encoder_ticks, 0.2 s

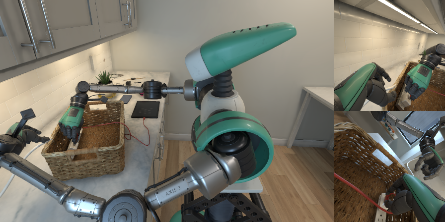R joints 86 17 -65 57 101 -74 -63, 612 5 1018, 16 10 -98, -7 99 8, 3, tips 11 33 124, 17 56 126, 6 45 62, -10 43 56, -22 42 51. L joints 74 31 -37 61 101 -66 -2, 655 112 1113, -14 -73 -67, -88 41 -26, 17, tips 15 -25 124, 15 -69 125, 7 -44 74, -10 -40 66, -21 -39 59. Torso joints 258. Base. Camera 182 604 1494, 7 -88 -47, -100 -8 1
3030,2242,1309,2696,3199,1211,1335,3,11,33,124,17,56,126,6,45,62,-10,43,56,-22,42,51,2885,2395,1625,2747,3199,1297,2025,17,15,-25,124,15,-69,125,7,-44,74,-10,-40,66,-21,-39,59,258,0,0,2048

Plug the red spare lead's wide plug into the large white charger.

3028,2237,1309,2687,3198,1212,1328,0,18,64,111,22,26,110,6,45,63,-10,43,56,-21,42,51,2886,2393,1625,2742,3200,1296,2022,17,15,-25,124,15,-69,125,7,-44,74,-10,-40,66,-21,-39,59,258,0,0,2048
